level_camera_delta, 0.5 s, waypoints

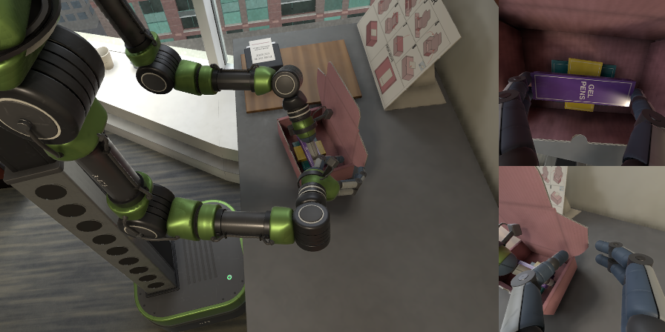R 146 816 503, 68 41 61, 66 1 -75, 40, tips 0 -29 145, 12 28 147, -12 28 147. L 69 947 661, 16 99 6, 27 2 -96, 126, tips 0 81 141, 12 -77 145, -12 -78 144. Base. Camera 1789, -10 84 54, 99 11 0

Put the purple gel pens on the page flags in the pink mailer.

R500500500500500500499t500500500i500500500m500500499 L499498500500500500500t500504497i500496498m500496498 B500500500
